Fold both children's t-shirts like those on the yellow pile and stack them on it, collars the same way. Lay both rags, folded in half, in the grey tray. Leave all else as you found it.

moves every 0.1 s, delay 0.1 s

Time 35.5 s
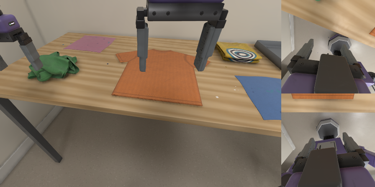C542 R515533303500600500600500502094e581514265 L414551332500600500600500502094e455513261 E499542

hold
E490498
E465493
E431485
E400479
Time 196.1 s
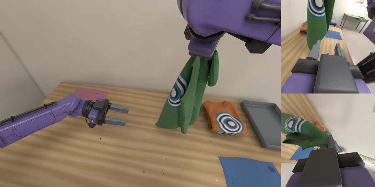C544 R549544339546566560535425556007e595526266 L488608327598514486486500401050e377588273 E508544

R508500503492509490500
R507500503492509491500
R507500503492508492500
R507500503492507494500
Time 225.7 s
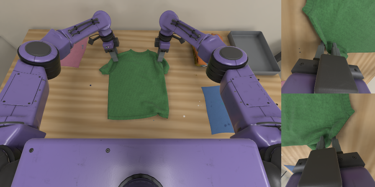C566 R529659375491598483499517598026e566584310 L466659375517597483498483402026e429579310 E500566

R504503510510501499500 L498503511510500502500
R506504515515501498500 L496504516515500503500
R507504518518500498500 L494503519518500503500e480493498
R508502521518500498500 L492502521518499503500
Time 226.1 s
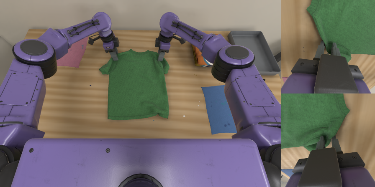C566 R530660379493600496501504600026e572582309 L465660379515599495499495400026e425577309 E500566

R510500525517500499500 L491500525517499503500
R511498525516501500500e516499497 L490498525516499503500
R512498522516501500500 L489498523516499503500
R512493515512504500500 L488492516513496503500
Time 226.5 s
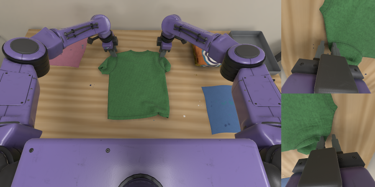C566 R534659386494599514501486599026e577581309 L462660387511598514500514401026e422575309 E500566

R512486507508508499500 L488485508508491503500
R511476501503512499500 L488475501503487503500
R512468497501515499500 L487467497500485503500
R513463495499516499500 L487463494499484503500
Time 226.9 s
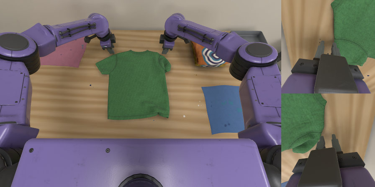C566 R537653388497598521512479597026e583577308 L458653389506598521511521403026e418568308 E500566

R514462493499516500500e517478496 L486463493499484503500e489473495
R515465490498516500500e517481495 L486467491498483502500e488479494
R515470487497517501500 L484473489496483500500e488483494
R517474482495518501500 L483478487495482499500
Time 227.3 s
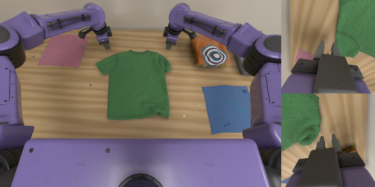C566 R542642385500598520529481594026e588570307 L453642386500598520528519406026e414561306 E500566

R518476477494518502500 L481482484494482498500
R519477471494519502500 L480484479494482498500
R520479465494519503500 L479484476494481498500
R521481458494519503500e535483479 L478486472494481498500
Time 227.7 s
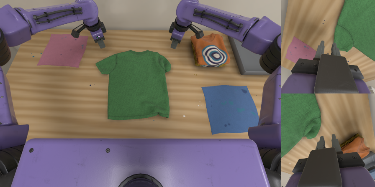C566 R548634377502599514549487586026e596564303 L447637380499599514547513413026e409555303 E500566

R523482453494518503500e538486475 L477488470494481497500
R524484449494518502500e539487471 L476491467494482498500
R525486446494518502500e539489468 L475493465494482497500
R519490456495515502500 L480496471496486498500
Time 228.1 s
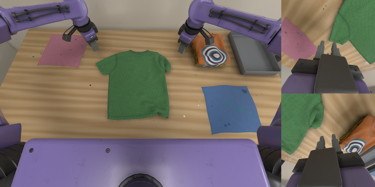C566 R555629362501600508565493575026e609559294 L439633370499600508564506424026e401550297 E500566

R511494472 L488498482497491499500
hold
L499501498
R501501500
